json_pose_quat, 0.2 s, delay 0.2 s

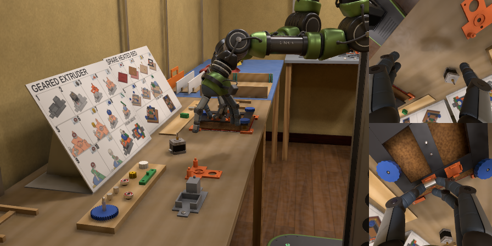R 427 59 50, -5 1 -100, -92 38 5, 14, tips 0 -17 145, 12 18 147, -12 9 144. L 369 328 97, 0 0 -100, 71 71 0, 122, tips 0 70 146, 12 -69 147, -12 -69 147. Base. Camera 146 1482 444, 26 -93 -28, -97 -26 -2
{"right": {"position": [0.427, 0.059, 0.050], "rotation": [0.015, 0.557, -0.830, -0.018], "gripper": 0.014, "thumb": [0.000, -0.017, 0.145], "index": [0.012, 0.018, 0.147], "middle": [-0.012, 0.009, 0.144]}, "left": {"position": [0.369, 0.328, 0.097], "rotation": [0.002, 0.383, 0.924, 0.001], "gripper": 0.122, "thumb": [0.000, 0.070, 0.146], "index": [0.012, -0.069, 0.147], "middle": [-0.012, -0.069, 0.147]}, "base": [0.000, 0.000, 0.000]}

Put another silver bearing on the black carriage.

{"right": {"position": [0.427, 0.059, 0.049], "gripper": 0.023, "thumb": [0.000, -0.022, 0.145], "index": [0.012, 0.023, 0.147], "middle": [-0.012, 0.015, 0.145]}, "left": {"gripper": 0.121}, "base": [0.000, 0.000, 0.001]}
